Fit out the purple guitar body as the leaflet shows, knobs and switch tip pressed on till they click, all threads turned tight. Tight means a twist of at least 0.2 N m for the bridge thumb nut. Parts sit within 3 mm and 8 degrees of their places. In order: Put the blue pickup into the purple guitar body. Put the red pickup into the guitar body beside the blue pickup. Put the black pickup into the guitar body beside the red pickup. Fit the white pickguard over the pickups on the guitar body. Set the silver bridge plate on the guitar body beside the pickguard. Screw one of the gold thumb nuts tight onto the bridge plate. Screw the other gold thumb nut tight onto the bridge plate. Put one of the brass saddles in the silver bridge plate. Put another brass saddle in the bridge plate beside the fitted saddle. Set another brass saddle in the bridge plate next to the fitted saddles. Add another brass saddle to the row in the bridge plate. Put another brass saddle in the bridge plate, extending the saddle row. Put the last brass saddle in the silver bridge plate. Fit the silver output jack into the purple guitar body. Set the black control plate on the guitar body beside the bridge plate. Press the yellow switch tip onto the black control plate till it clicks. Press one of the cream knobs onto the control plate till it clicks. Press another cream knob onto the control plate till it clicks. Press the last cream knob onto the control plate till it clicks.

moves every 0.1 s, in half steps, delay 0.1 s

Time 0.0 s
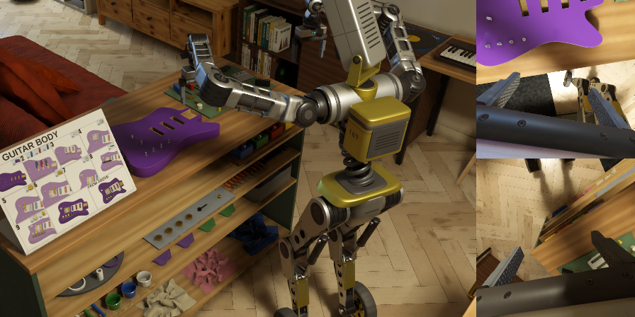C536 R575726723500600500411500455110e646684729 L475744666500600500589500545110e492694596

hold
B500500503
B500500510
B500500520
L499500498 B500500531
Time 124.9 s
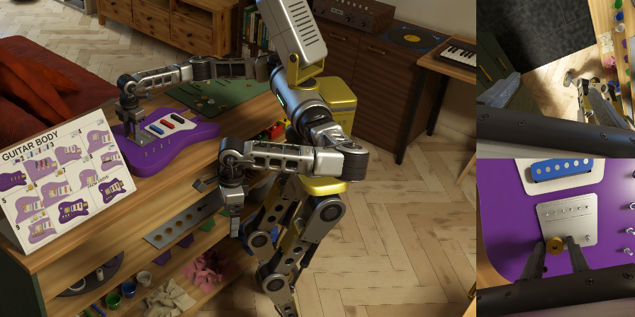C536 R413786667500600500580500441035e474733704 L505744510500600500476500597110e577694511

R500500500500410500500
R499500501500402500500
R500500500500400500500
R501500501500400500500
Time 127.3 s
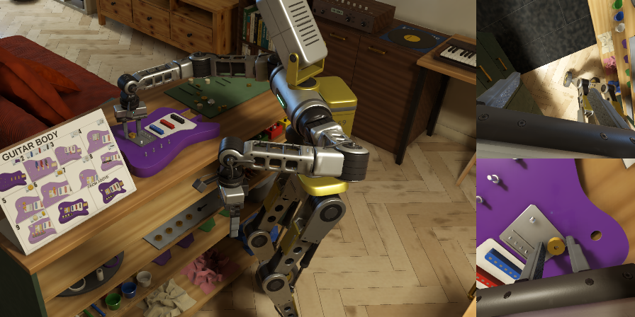C536 R413786667500600500408500462035e474729705 L505744510500600500476500597110e577694511

R500500500501502499465
hold
R500498500500500500500
hold
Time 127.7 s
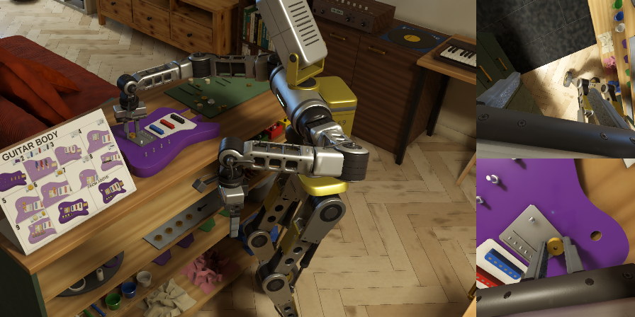C536 R413787667500600500407500462025e474729705 L505744510500600500476500597110e577694511

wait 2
R500498500500542500500
R500498500500584500500
R500498500500600500500
R500498500500600500500
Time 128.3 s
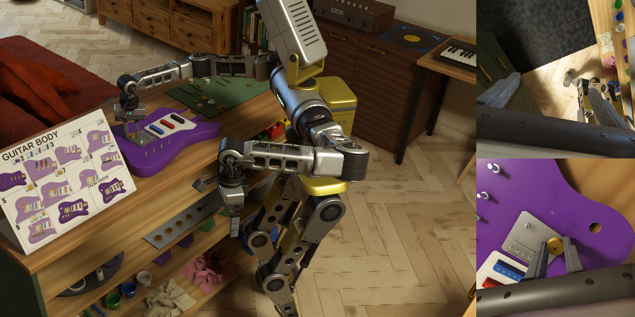C536 R413787667500600500400500492025e474729705 L505744510500600500476500597110e577694511

R501498501500600500500
R503498500500600500500
R503498500500600500500
R503498500500600500500
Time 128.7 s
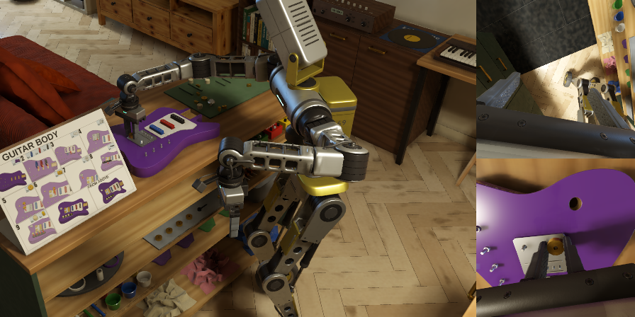C536 R413787667500600500422500563025e474730705 L505744510500600500476500597110e577694511

R501498499500600500500
R501498499500600500500
R501498499500600500500
R501498499500600500500
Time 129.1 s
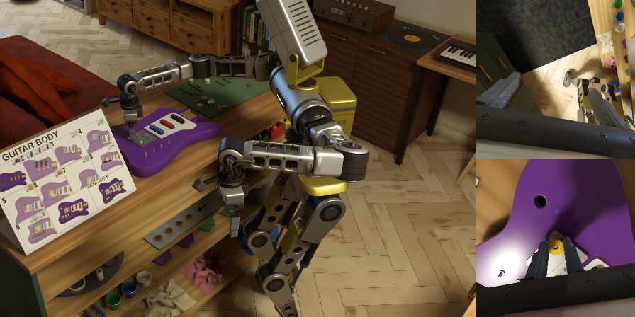C536 R413787667500600500487500599024e474730705 L505744510500600500476500597110e577694511

R501498499500600500500
R501498499500600500500
R501498499500600500500
R501498499500600500500
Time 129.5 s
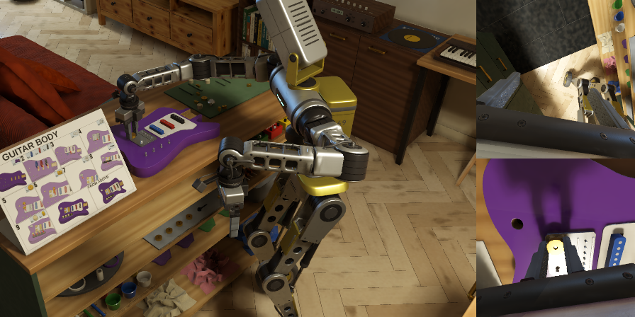C536 R413787667500600500559500581024e474731705 L505744510500600500476500597110e577694511

R501498499500602500500
R501498499500602500500
R501498499500600500500
R501498499500600500500
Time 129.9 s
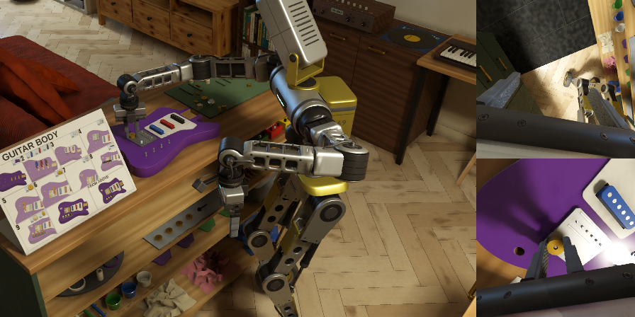C536 R413787667500600500599500517024e474732704 L505744510500600500476500597110e577694511

R501498499500600500500
R501498499500592500500
R501498499500558500500
hold
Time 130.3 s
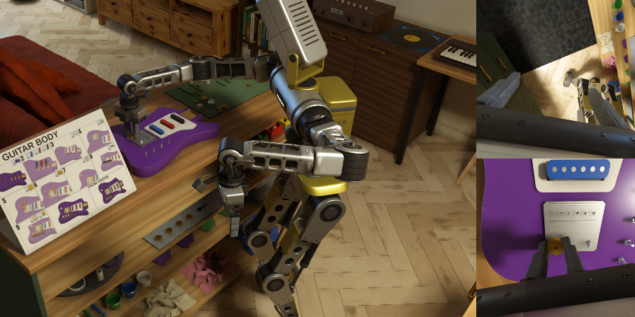C536 R413787667500600500584500446024e474733704 L505744510500600500476500597110e577694511

hold
R501498499500500500500
hold
R501498499500500500511
hold
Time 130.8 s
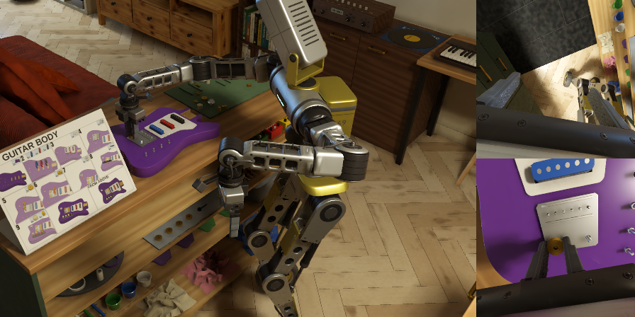C536 R413787667500600500579500438024e474733704 L505744510500600500476500597110e577694511

hold
hold
R499500501500492500500
R499500501500454500500
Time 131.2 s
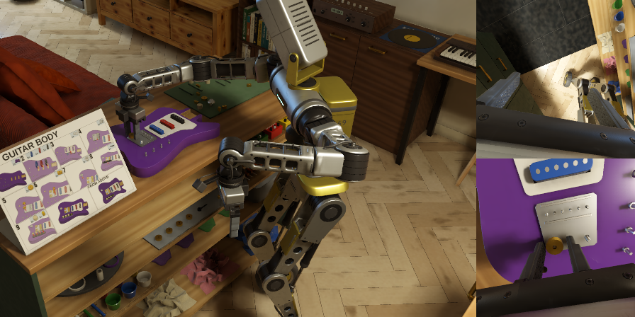C536 R413786667500600500579500439035e474733704 L505744510500600500476500597110e577694511

R500502500500414500500
R500502500500396500500
R500500500500392500500
R500500500500392500500
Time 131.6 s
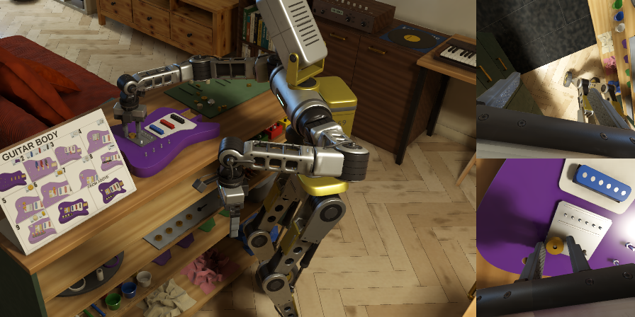C536 R413787667500600500600500498035e474732704 L505744510500600500476500597110e577694511

R500500500500392500500
R500500500500392500500
R500500500500392500500
R500500500500392500500
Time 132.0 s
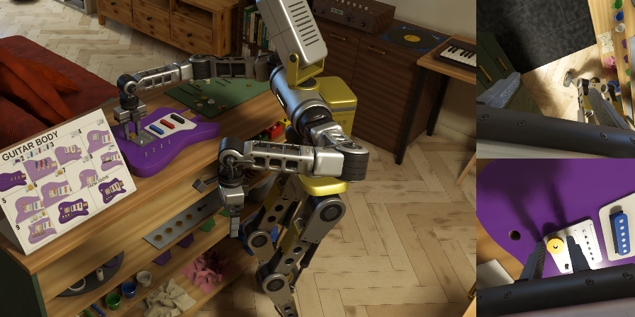C536 R413787667500600500570500572035e474731704 L505744510500600500476500597110e577694511

R500500500499392501500
R500500500499392501500
R499500501500394500500
R499500501500394500500
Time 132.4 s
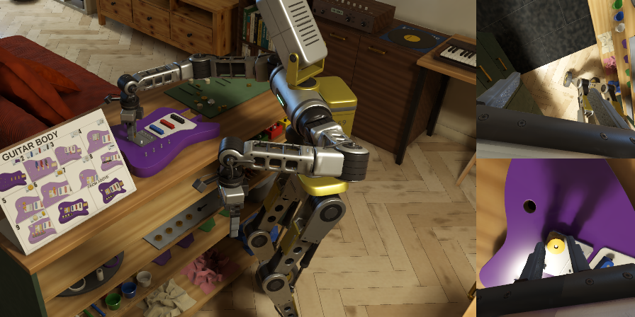C536 R413787667500600500495500600035e474731705 L505744510500600500476500597110e577694511

R500500500500392500500
R501500501500392500500
R500500500500392500500
R500500500500392500500
